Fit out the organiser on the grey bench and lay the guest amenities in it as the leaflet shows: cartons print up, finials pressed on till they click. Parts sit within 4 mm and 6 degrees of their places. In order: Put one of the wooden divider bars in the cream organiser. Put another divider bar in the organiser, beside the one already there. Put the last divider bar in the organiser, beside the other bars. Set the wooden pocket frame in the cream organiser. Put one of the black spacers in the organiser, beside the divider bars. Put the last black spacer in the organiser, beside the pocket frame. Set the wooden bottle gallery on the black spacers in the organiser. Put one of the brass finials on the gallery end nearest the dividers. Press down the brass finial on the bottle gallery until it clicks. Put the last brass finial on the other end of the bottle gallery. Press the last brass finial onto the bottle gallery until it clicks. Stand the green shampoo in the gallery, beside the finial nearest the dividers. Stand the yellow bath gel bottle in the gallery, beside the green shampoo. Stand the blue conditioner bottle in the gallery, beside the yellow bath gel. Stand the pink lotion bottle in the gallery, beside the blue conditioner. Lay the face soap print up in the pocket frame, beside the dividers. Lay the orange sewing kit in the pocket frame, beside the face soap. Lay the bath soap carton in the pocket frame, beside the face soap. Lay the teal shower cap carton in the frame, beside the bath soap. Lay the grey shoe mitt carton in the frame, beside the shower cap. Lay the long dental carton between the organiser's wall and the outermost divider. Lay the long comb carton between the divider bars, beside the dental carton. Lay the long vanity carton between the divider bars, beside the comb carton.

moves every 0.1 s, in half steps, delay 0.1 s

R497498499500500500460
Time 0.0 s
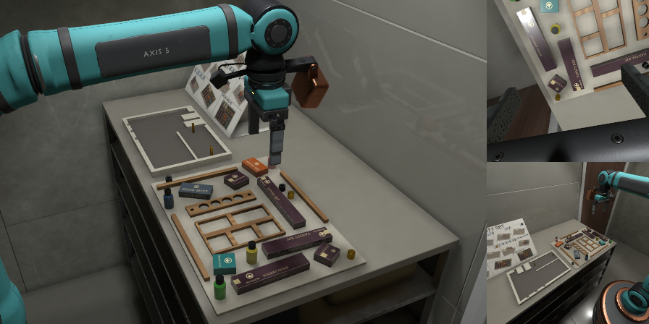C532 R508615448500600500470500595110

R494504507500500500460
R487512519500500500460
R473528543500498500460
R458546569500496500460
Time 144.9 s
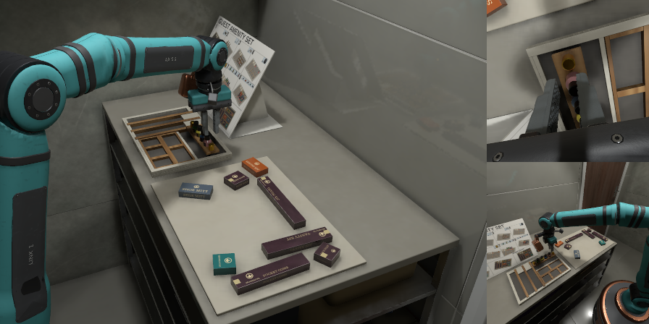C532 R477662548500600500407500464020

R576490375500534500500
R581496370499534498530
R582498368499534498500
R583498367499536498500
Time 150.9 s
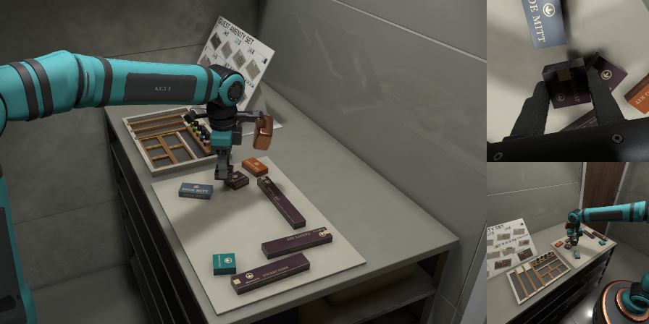C532 R487666503500600500509500600041

R392498611503556501500
R394498610503554501500
R394498610501554502500
R394498610501554502500
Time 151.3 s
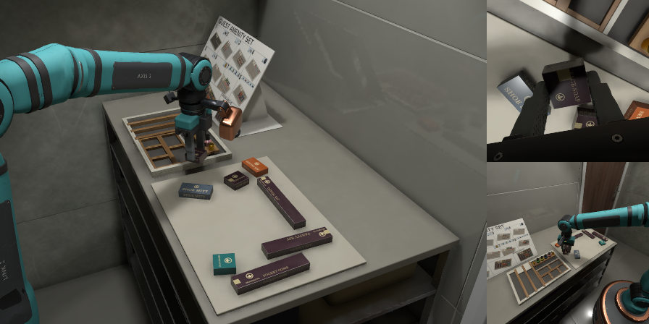C532 R465666526501600500547500588041

R392498611501554502500
R392498611503554501500
R394500610503554501500
R399510604501552502500
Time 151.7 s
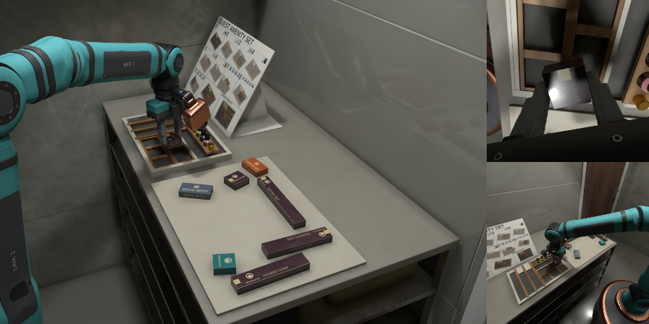C532 R448666544500600499571500571041

R411522592501546502500
R442536561501530502500
R471540528
R492528506
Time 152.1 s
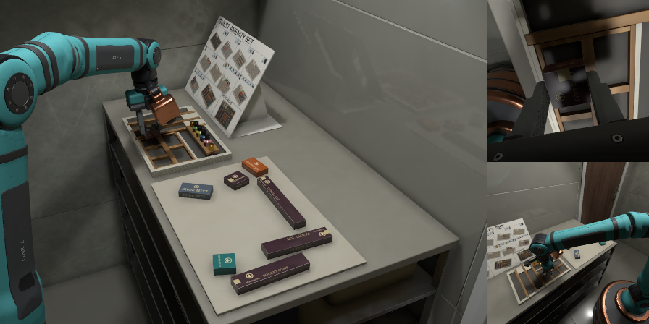C532 R429669563500600499590500544041

hold
hold
hold
hold
hold
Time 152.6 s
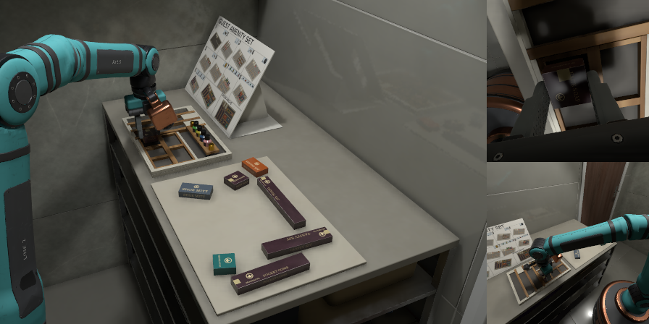C532 R428673564500600500591500542041

hold
R501496497
R501496497500502500500
hold
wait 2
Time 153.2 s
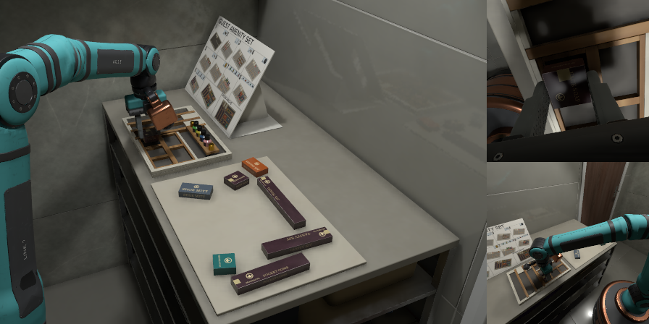C532 R429673564500600500591500542041

R498502496
R499508498
R499510498
R499508498
R498508496
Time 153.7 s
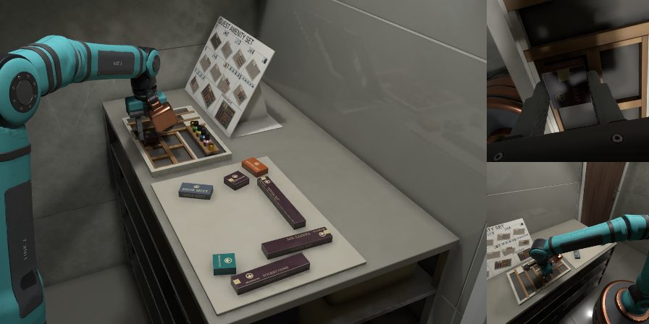C532 R429675564500600500591500542041

R498508496
R499510498
R499508498
R499506498
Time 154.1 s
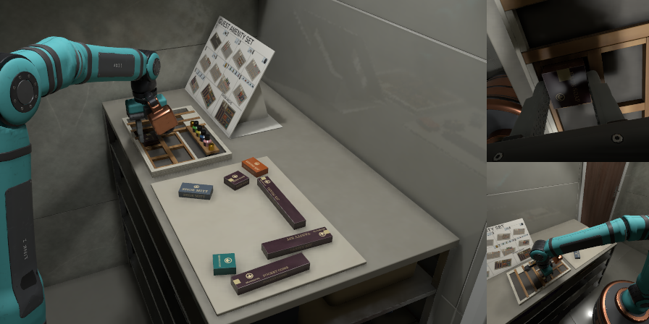C532 R429677564500600500591500542041

R499502498
R499500498
R499498498502500499510
R499498498502500499505
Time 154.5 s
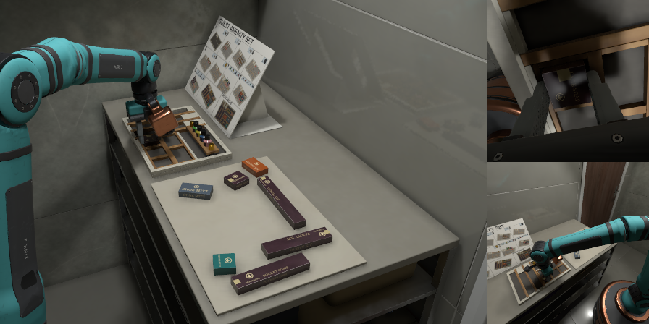C532 R429678564500600500591500542041

hold
hold
R498494496
R500482496
R505466496
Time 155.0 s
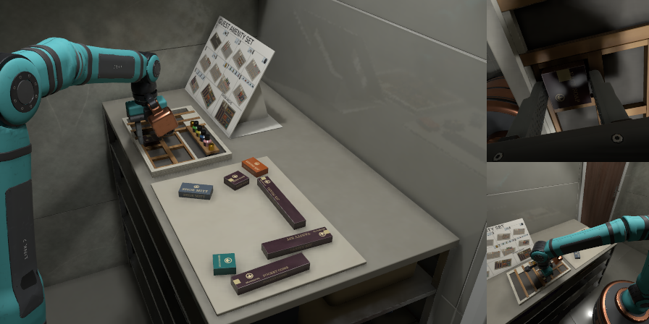C532 R429678564500600500591500542046

R521450488500498500500
R541442480
R567444468500496500500
R587456459500494500503
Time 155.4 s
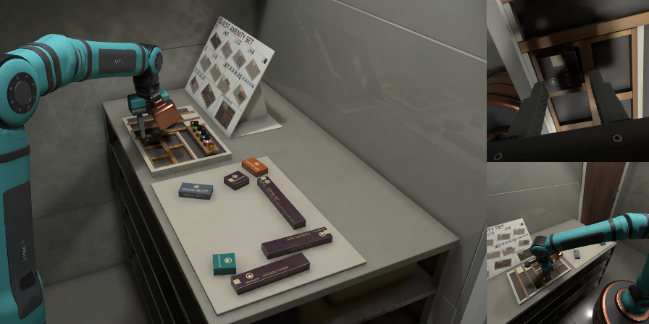C532 R431672563500600500591500542046

R602472455499492498500
R610482452499492498500
R612490451499492498500
R613494448500492500500
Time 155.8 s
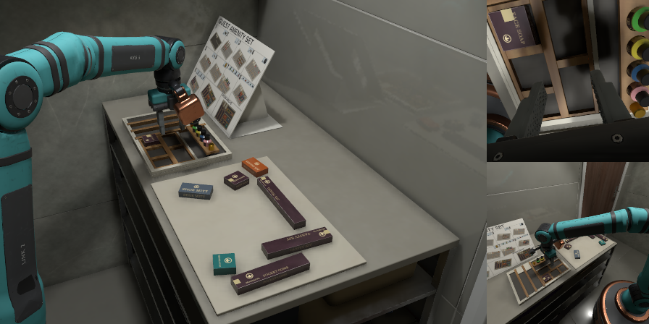C532 R447665556500600500589500546049

R613496448500492500500
R614498447499492498500
R614498447499492498500
R614500447499492498500
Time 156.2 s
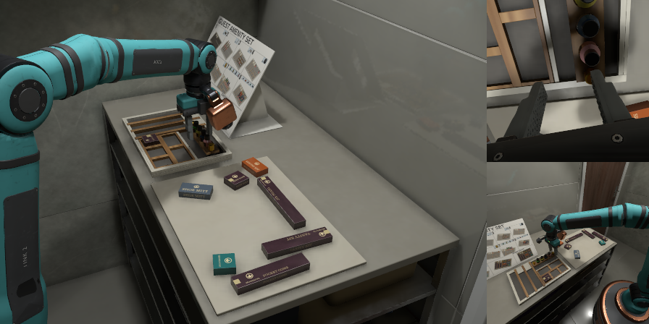C532 R471664546499600500586500551049

R613502450499492498500
R612506451499492498500
R608516452499492498500
R600524454501494497500
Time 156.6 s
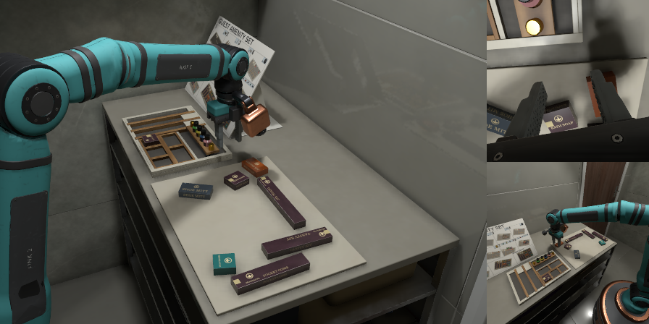C532 R489665538499600500584500555049

R572530466501496497500
R543532479
R517522490
R505508496
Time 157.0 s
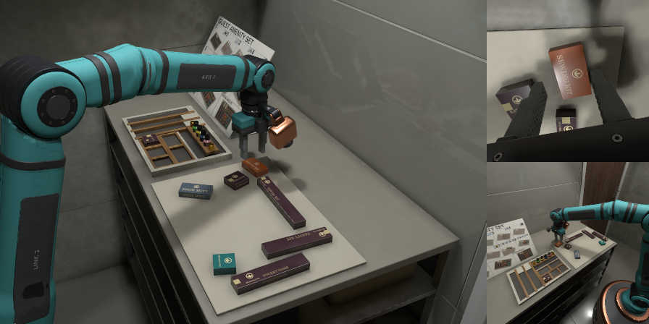C532 R506670530500600500582500558049

hold
hold
hold
R499510498
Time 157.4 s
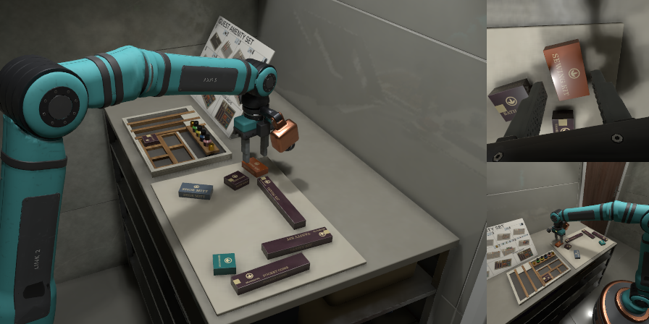C532 R507672530500600500582500558049

R500524500
R500534500
R497532499
R497522497
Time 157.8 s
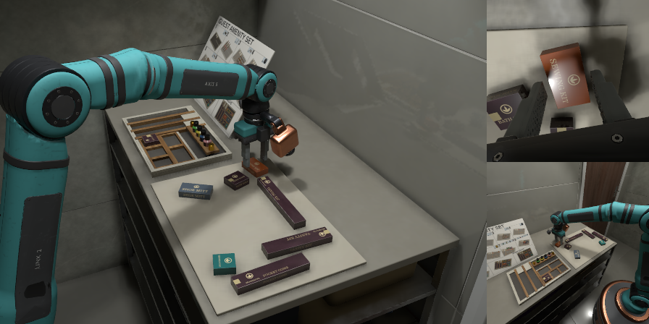C532 R507676530500600500582500558049

R499512498500500500496
hold
R499500498500500500496
hold
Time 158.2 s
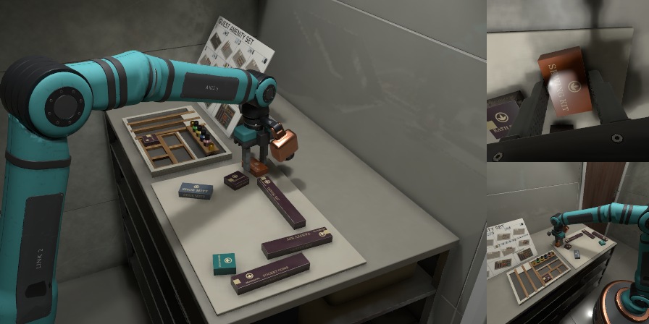C532 R507679530500600500582500558042

R498496496500500500496
R499496498
R499498498500500500496
hold
R499494498
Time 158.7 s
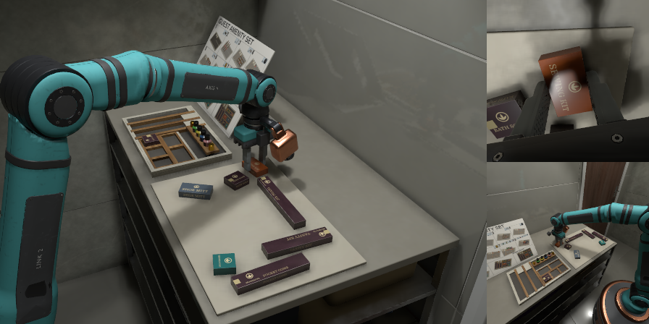C532 R507679530500600500582500558040

R499482498
R497466499
R494446501
R486430504
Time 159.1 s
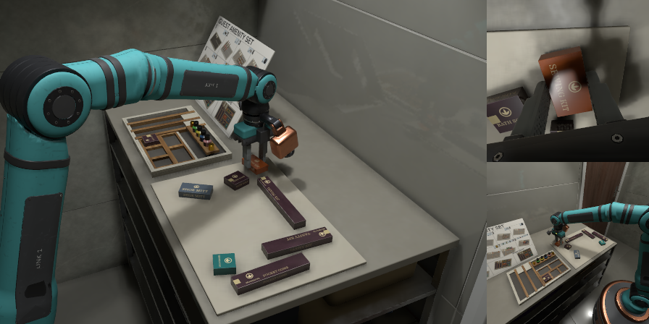C532 R507677530500600500582500558040

R466428517500502500500
R442434532500504500500
R417454545501506502500
R403472554501508502500
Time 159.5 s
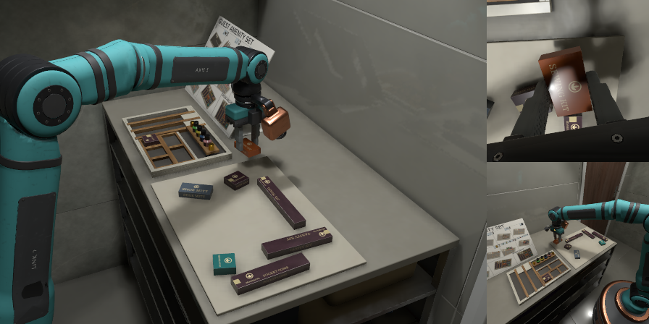C532 R499664534501600500583500556040

R396488557501510502500
R395494559500510500500
R393496560502508499500
R393496560503508501500
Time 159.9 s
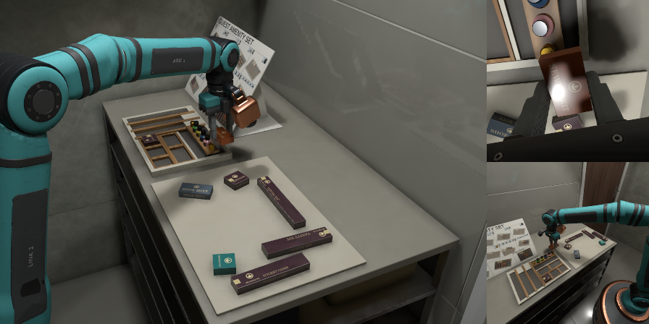C532 R481662545501600499586500551040

R392498558501508502500
R392500558501510502500
R393504560501510502500
R397510559501508502500
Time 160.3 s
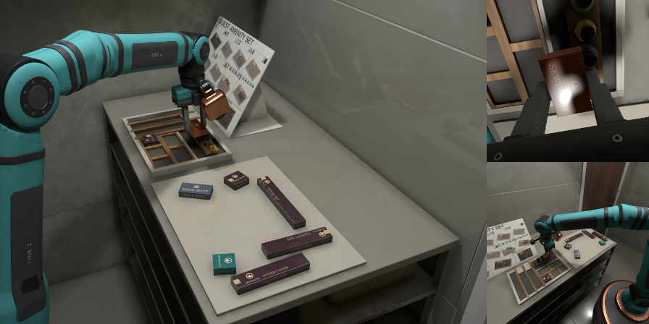C532 R462662557501600500589500547040

R407530552501506502500
R423550543500506500500
R450554526
R474546511
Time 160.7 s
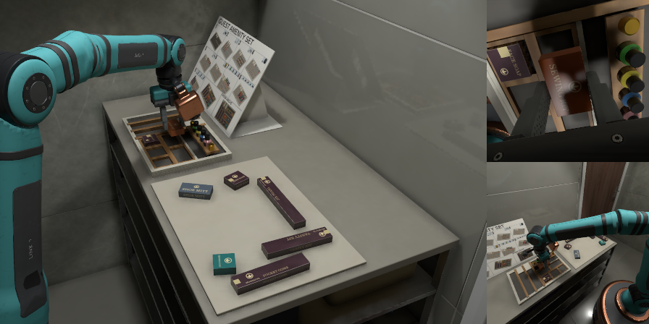C532 R446668566501600500590500543040

R492524501
hold
hold
hold
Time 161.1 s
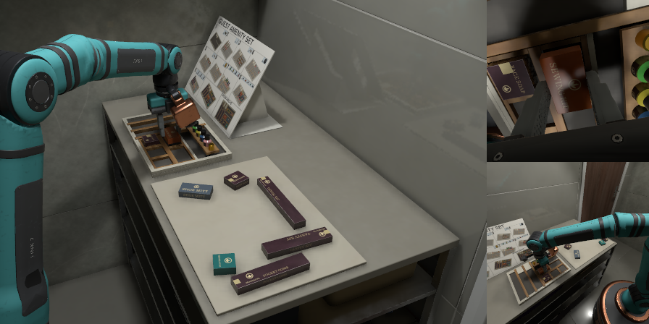C532 R444673567500600500591500542040

R499500498500502500500
R499502498
R499504498
R499504498
R499506498499500498500
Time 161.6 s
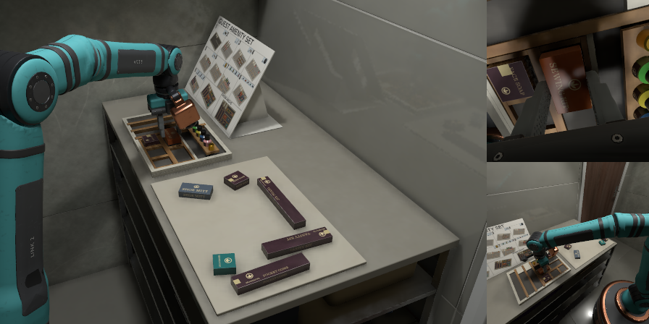C532 R444674567500600500591500541040

R499506498
R499508498
R499508498500500500500
R499506498
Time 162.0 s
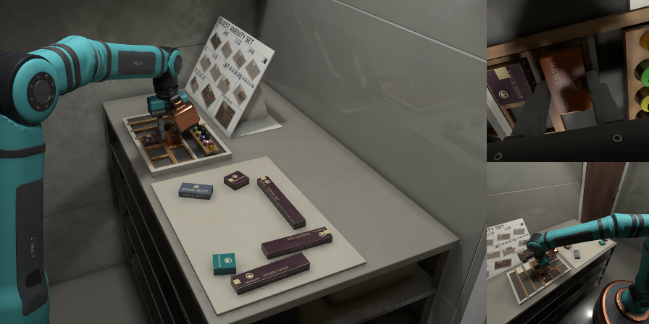C532 R444676567501600499591499542040

R499504498
hold
R499498498500500500510
R499498498500500500505
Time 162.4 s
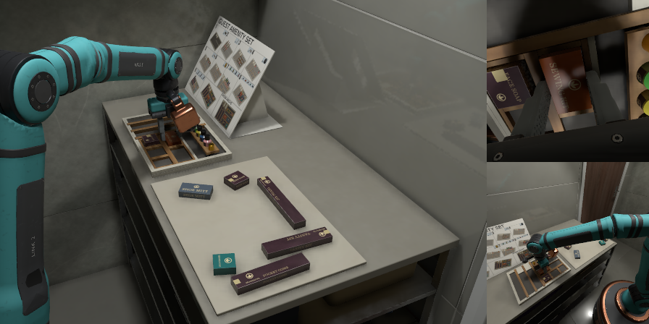C532 R444677567501600499591500542040

hold
hold
R498494496
R500480496
R503462492500496500500
